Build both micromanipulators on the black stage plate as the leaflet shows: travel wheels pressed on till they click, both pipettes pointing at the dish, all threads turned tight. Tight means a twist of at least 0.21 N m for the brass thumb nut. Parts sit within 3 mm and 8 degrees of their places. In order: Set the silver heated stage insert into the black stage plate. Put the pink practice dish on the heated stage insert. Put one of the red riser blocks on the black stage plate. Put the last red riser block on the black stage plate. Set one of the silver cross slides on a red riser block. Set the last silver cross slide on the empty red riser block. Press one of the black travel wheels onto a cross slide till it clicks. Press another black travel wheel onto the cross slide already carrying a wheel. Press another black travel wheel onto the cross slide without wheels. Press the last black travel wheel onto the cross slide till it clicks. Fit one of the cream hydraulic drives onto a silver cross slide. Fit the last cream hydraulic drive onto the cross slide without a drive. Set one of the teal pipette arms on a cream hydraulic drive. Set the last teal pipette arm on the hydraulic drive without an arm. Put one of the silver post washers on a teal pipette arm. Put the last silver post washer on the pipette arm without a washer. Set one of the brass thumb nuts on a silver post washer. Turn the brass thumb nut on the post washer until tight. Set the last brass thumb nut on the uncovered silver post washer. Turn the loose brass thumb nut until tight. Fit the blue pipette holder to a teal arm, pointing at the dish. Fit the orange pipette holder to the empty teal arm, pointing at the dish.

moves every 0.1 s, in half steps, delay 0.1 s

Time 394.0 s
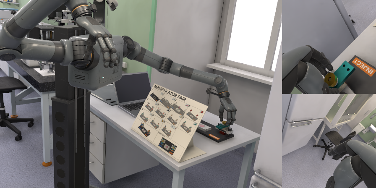C518 R470545475500600500581500442096t517487622i529606623m506607625r482607621e380546510 L633654626500600499459501591041t517482623i526425625m506425624r487460567e543592678

L500500500e490534478
Le491534474
L500500500e491530474
Le495518483
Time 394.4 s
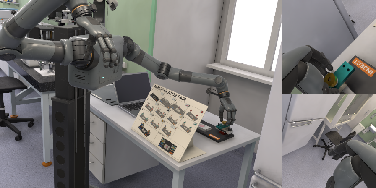C518 R470545475500600500581500442096t517487622i529606623m506607625r482607621e380546510 L633654626500600499459501591041t517482623i526425625m506425624r487460567e540599672

hold
hold
L500496500t500501500i500499500m500499500
L500478500
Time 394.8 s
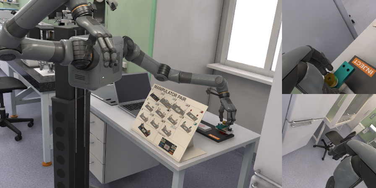C518 R470545475500600500581500442096t517487622i529606623m506607625r482607621e380546510 L633653626500600500459500591041t517482623i526424625m506424624r487460567e540599672

L495458505500498500500
L478436530500492500500
L456422559500488500500
L440420580500486500500
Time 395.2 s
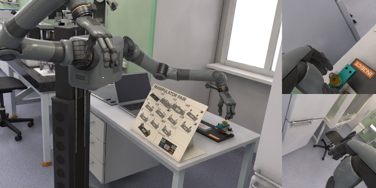C518 R470545475500600501581500442096t517487622i529606623m506607625r482607621e380546510 L627639635501600500453500588042t517482623i526424625m506424624r487460567e535600683

L432428591500484502500
L429436595500480502500
L427440596500478502500
L425444598500478502500
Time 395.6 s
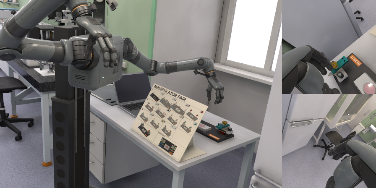C518 R470545475500600500581500442096t517487622i529606623m506607625r482607621e380546510 L613626653501600500442501581042t517482623i526424625m506424624r487460567e519599704

L424448602500476502500e413494561
L424452602500476502500e414500549
L424454602500476502500e413500541
L422454601502476502500e415502531
